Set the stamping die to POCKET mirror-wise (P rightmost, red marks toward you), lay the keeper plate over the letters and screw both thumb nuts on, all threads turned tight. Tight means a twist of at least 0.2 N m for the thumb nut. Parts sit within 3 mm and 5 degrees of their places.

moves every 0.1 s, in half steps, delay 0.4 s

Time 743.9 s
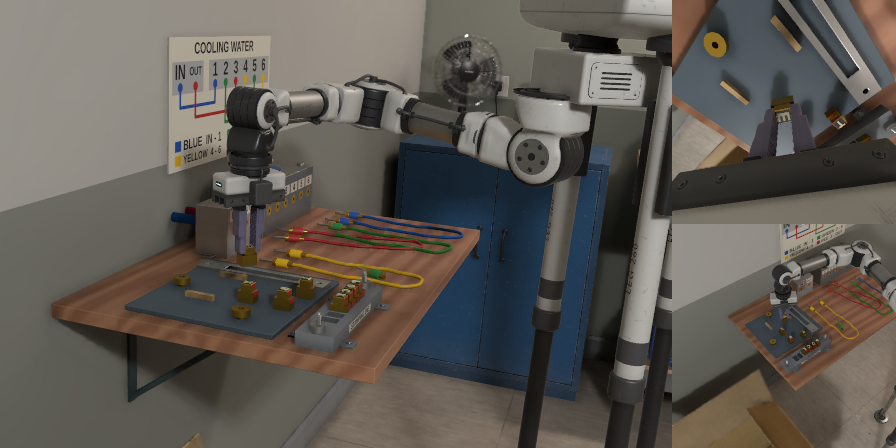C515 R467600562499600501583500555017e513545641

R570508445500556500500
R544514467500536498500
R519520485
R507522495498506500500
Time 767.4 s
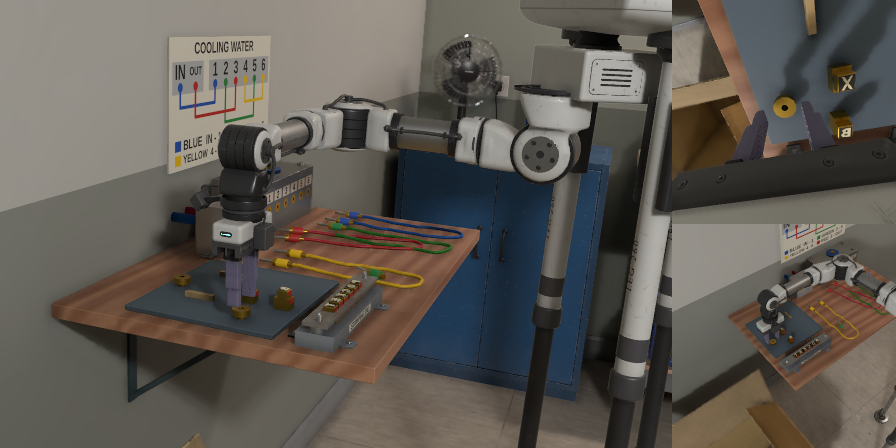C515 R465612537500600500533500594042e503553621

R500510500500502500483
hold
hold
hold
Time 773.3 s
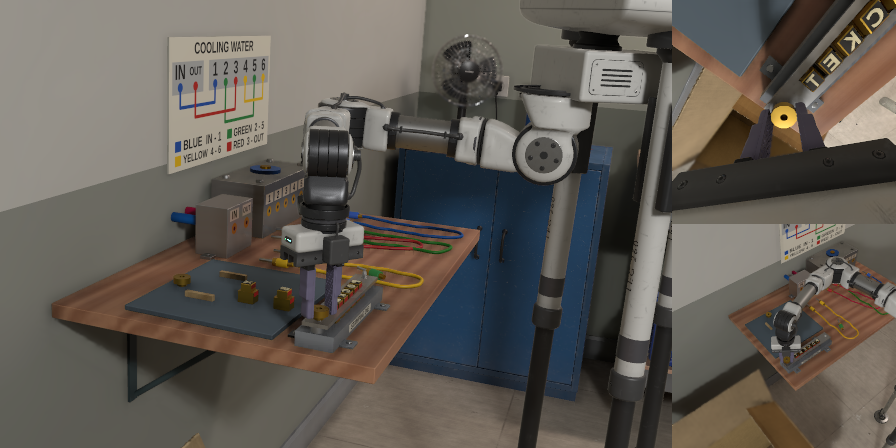C515 R495608520499600500589501547029e500551612

R500504500500612500500
R500504500500612500500
R500504500500610500500
R500504500500610500500
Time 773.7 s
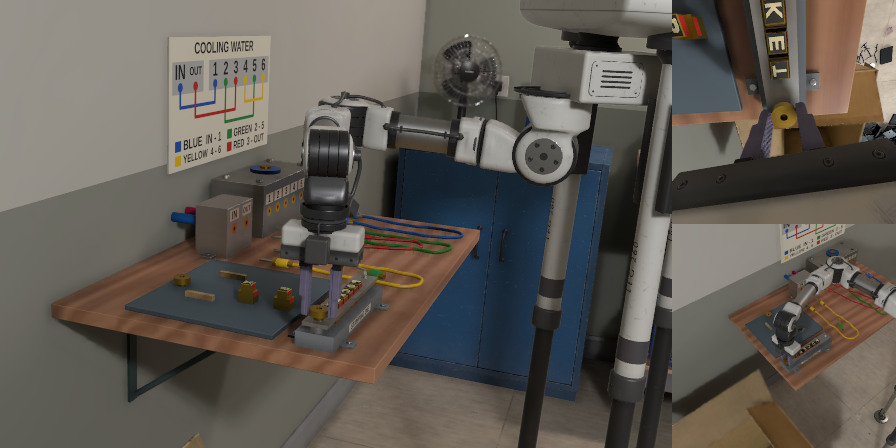C515 R495608520499600500596501471029e500551612

R500504500500612500500
R500504500500612500500
R500504500500612500500e500500500
R500504500500612500500
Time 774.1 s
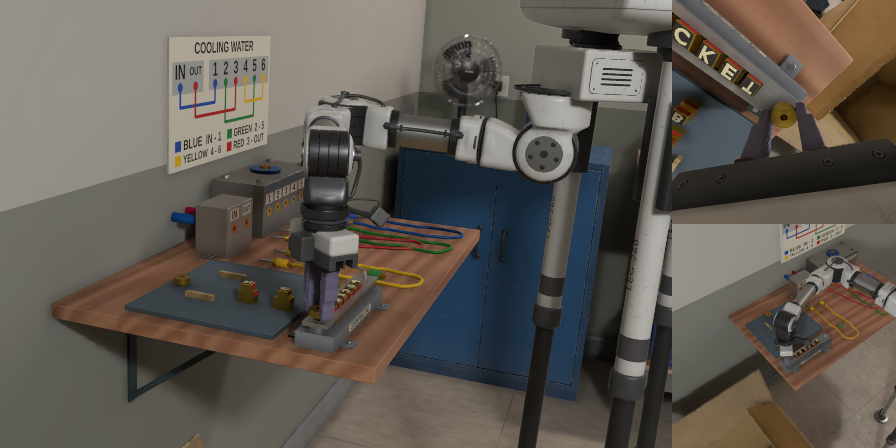C515 R495608520499600500548501412029e500551612

R500504500500612500500
R500504500500612500500
R500504500500606500500
R500504500500584500500e500500500
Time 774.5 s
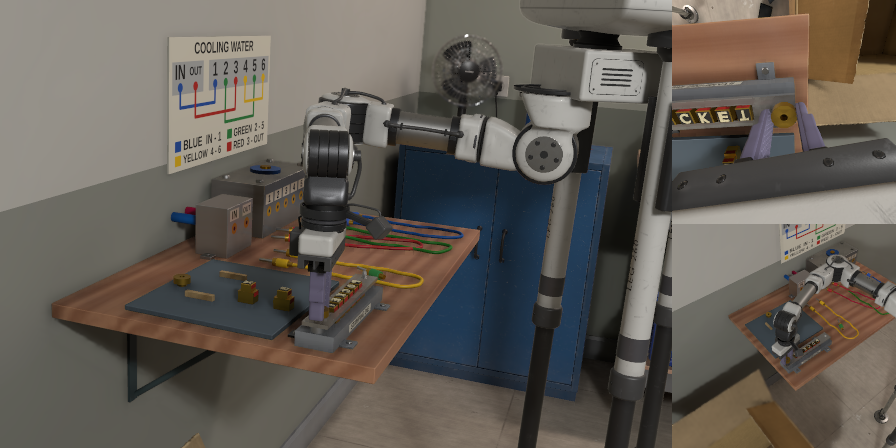C515 R495608520499600500472500404029e500549612

R500504500500556500510
R500504500500530500507
R500504500500504500500
R500504500500458500500
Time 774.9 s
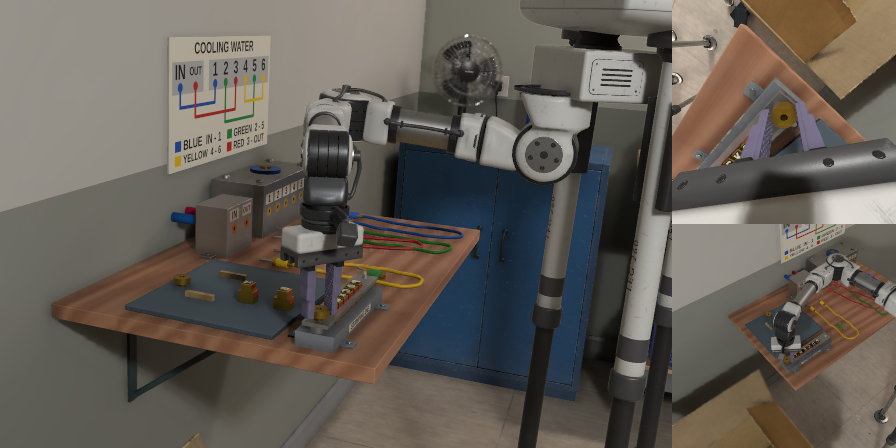C515 R495608520499600500419499442029e500548611

R500504500500412500500
R500504500500386500500
R500502500500380500500
R500500500500382500500
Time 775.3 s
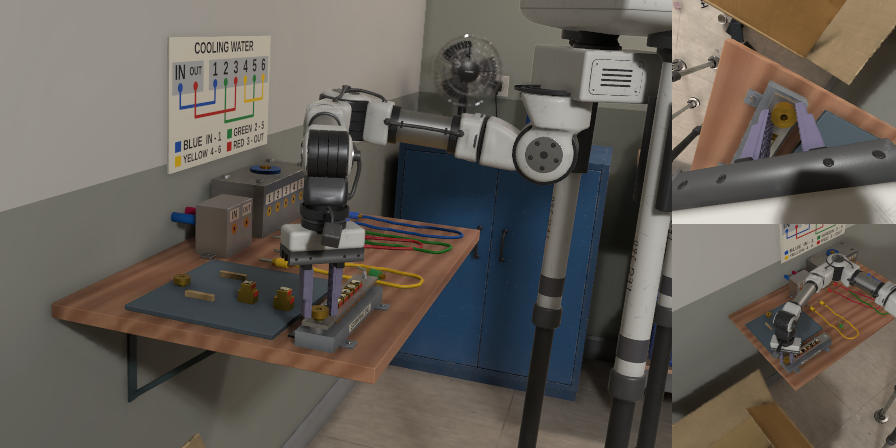C515 R495608520499600500407499464029e500548611

R500500500500382500500
R500500500500382500500e499516504
R500500500500382500500
R500500500500382500500
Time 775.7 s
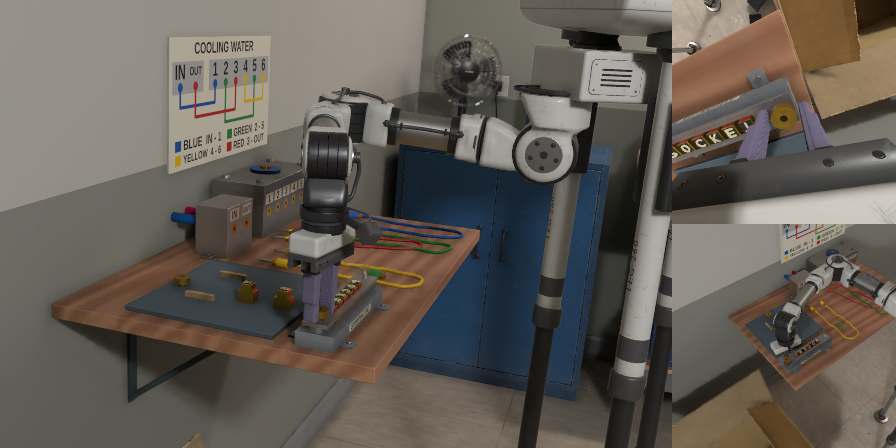C515 R495609520499600500461500408036e500549611

R498500500500382500500
R500500500500382500500
R500500500500382500500
R500500500500382500500
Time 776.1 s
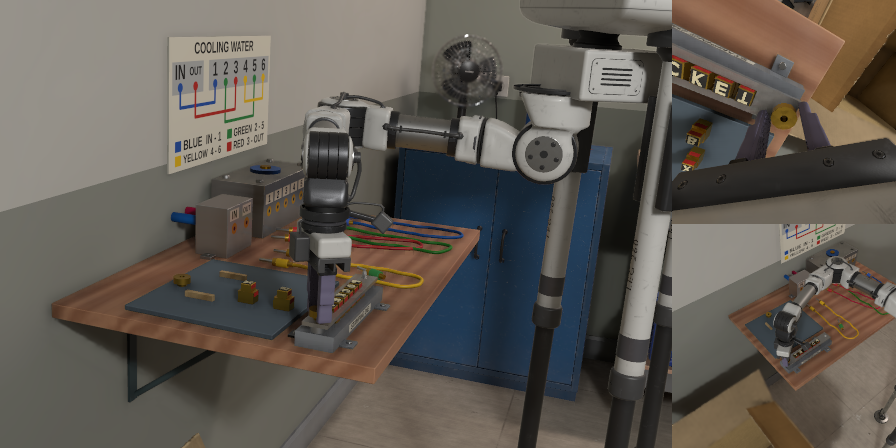C515 R495609520499600500542501409036e500551612

R500500500500384500500
R500500500500382498500
R500500500500382498500
R500500500500382500500
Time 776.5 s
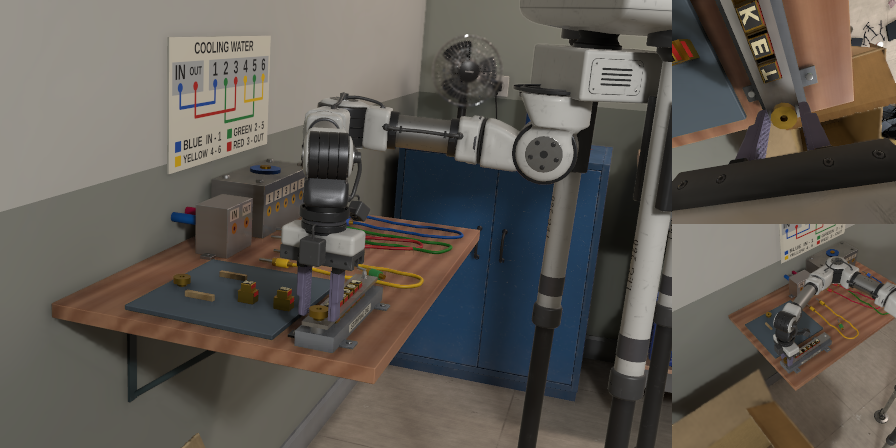C515 R495609520499600500595501470036e500551612

R500500500498382500500e500512500
R500500500498382500500
R500502500500382500500
R500500500500382500500
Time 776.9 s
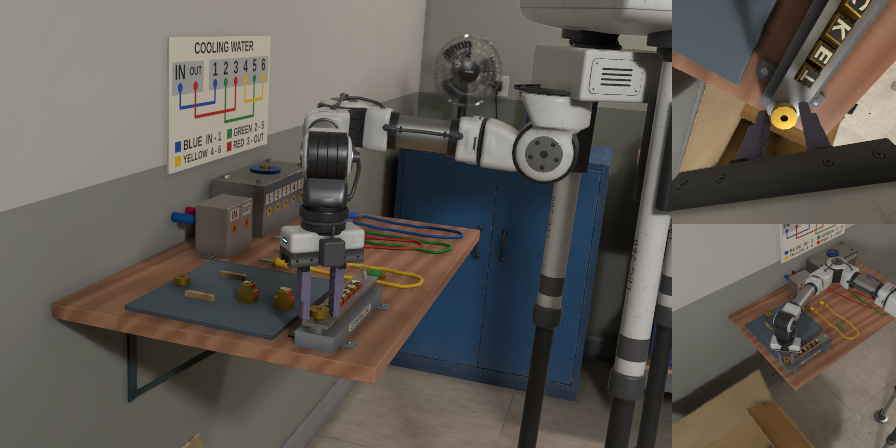C515 R495609520499600500587500550036e500552611

R500500500500382500500
R500500500500382500500
R500500500500382500500
R500500500500382500500
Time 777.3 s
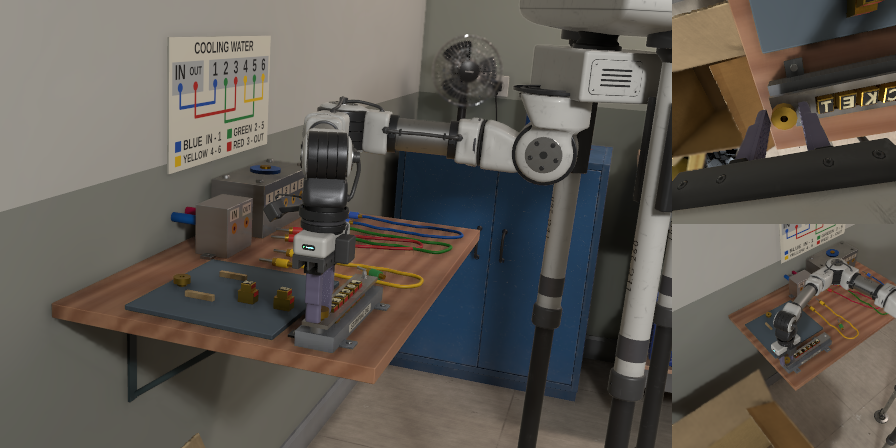C515 R495609520499600500522500598036e500553612

R500500500500388500500
R500500500500414500500
R500500500500444500489
R500500500500470500500
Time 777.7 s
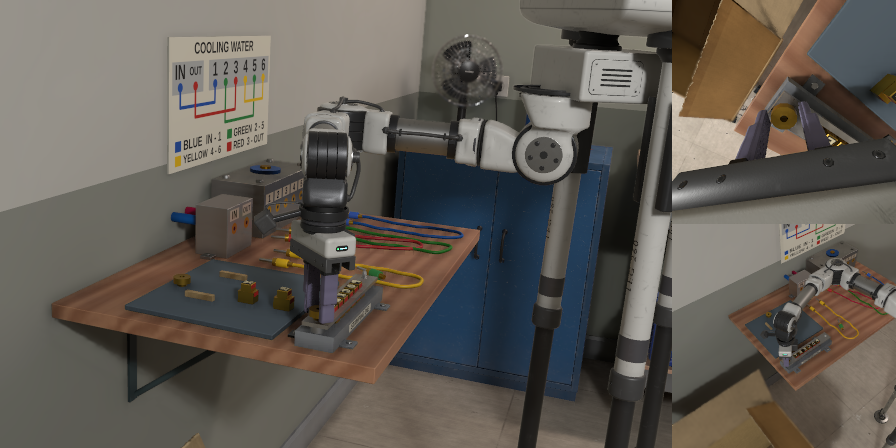C515 R495609520500600500442500582036e500553612

hold
hold
hold
hold
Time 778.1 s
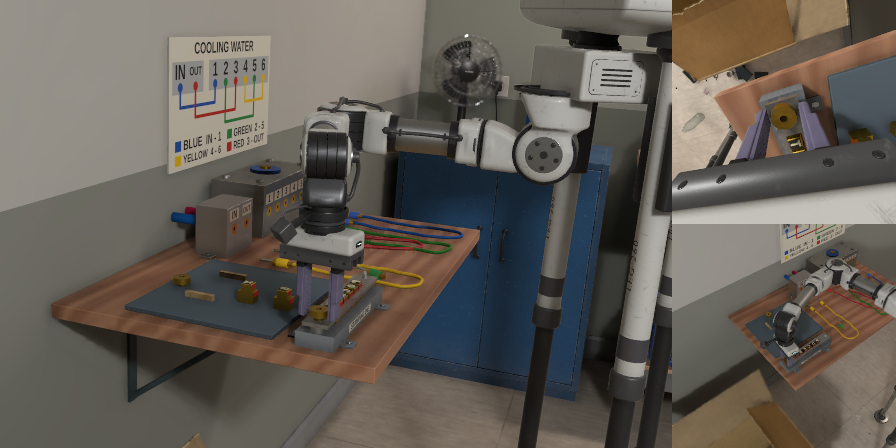C515 R495609520500600500408500540036e500553612

R500500500500500500495
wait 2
R500500500500546500500e500502500
R500500500500592500500
R500500500500616500500
R500500500500618500500e500502500
R500500500500618500500
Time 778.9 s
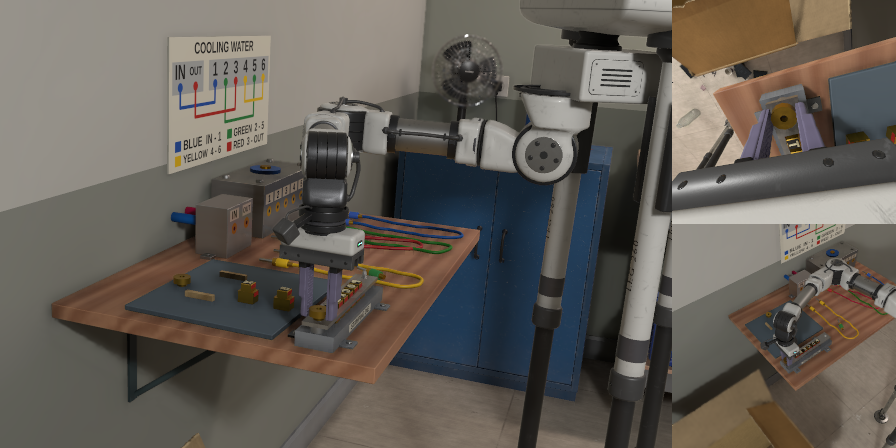C515 R495609520500600500407500538028e500553612

R500500500502618500500
R500500500502618500500
R500500500500618500500e500500500
R500500500500618500500
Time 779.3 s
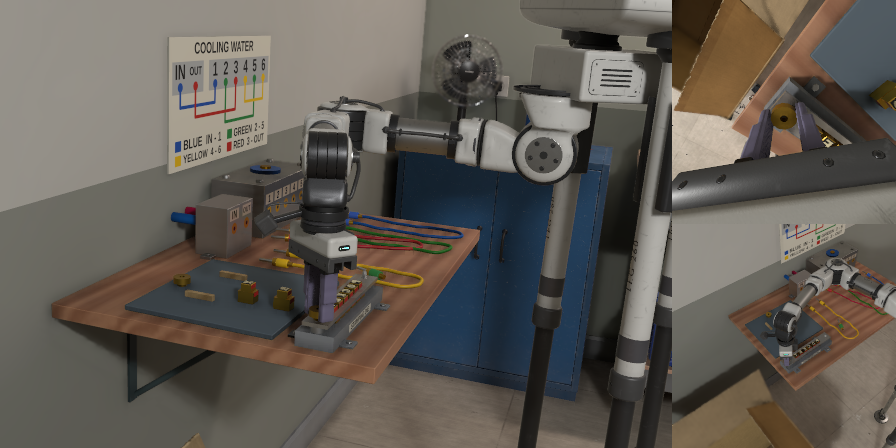C515 R495609520499600500455500589028e500553612

R500500500500618500500
R500500500500618500500
R500500500500618498500
R500500500500618498500e500498500
